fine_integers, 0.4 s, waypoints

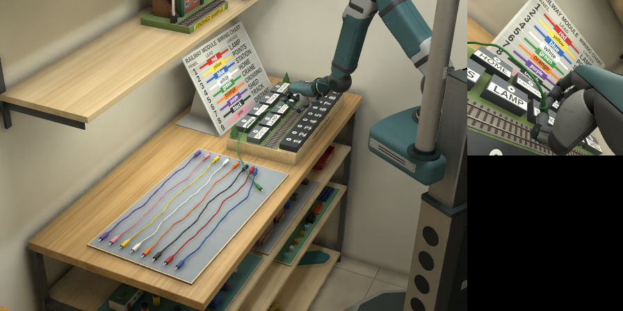R 562 143 928, 34 7 -94, 90 25 35, 2, tips 18 34 106, 19 57 108, 7 45 64. Base. Camera -1200 1541 2102, 71 -47 -52, -55 -84 0
56227,14302,92799,17483,22900,3962,160,1778,3410,10606,1912,5668,10756,681,4473,6415,0,0,0

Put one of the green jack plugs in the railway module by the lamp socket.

57788,16060,93202,23107,21318,6924,0,1895,4013,10303,2024,4962,10403,682,4540,6244,6,0,-4
